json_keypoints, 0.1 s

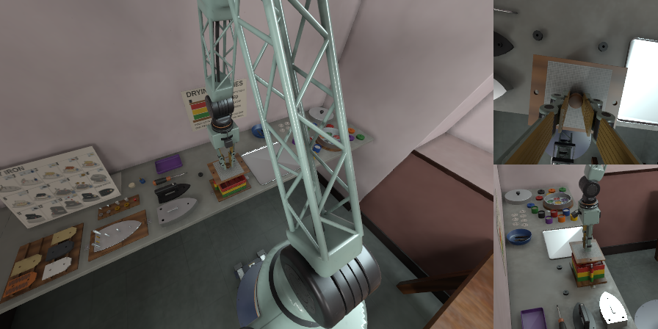R 607 -6 188, 2 -1 -100, 0 -100 1, 26. Base. Head -28 49. Camera 49 174 838, 58 -31 -75, -47 -88 0
{"arm": {"points": [604.8, -4.8, 307.8, 607.1, 17.2, 187.6, 606.9, -28.8, 188.0]}, "base": [0.0, 0.0, 0.000], "head": [-0.485, 0.850]}

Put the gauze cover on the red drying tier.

{"arm": {"points": [601.4, -3.0, 293.8, 601.8, 14.9, 173.8, 601.6, -21.0, 173.8]}, "base": [0.1, 0.0, 0.000], "head": [-0.482, 0.848]}
